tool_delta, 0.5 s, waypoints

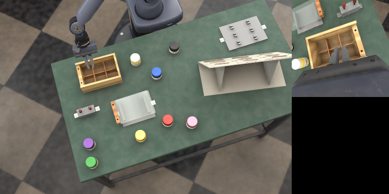R -349 1547 708, 14 84 -53, -97 0 -26, 12. Base. Camera 1652, -4 94 33, 100 5 0

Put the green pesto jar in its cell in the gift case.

R504500493500500500500 B501498500
